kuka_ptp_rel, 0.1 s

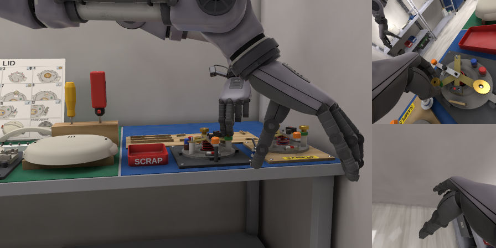R joints 28 -15 58 161 50 -170, 623 -9 113, 0 0 -100, 100 0 0, 96, tips 15 -12 123, 26 105 124, 5 106 125, -16 106 122, -40 102 103. L joints 26 30 48 61 -92 -113, 433 450 66, 0 1 -100, 0 100 1, 20, tips 15 -29 124, 22 -64 125, 5 -64 125, -11 -40 62, -27 -37 56. Torso joints 756. Base. Camera 627 -523 253, -30 94 -17, 95 30 -1

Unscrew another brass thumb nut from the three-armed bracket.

R: PTP_REL {A1 0.07, A2 0.03, A3 -0.06, A4 0.02, A5 -0.01, A6 0.00}
L: PTP_REL {A1 -5.45, A2 1.61, A3 6.79, A4 2.48, A5 7.39, A6 11.92}
L: GRIP(4.7)
L: SET_index({index_x -0.1, index_y 1.6, index_z 0.0})
L: SET_little({little_x 0.0, little_y 0.0, little_z -1.6})
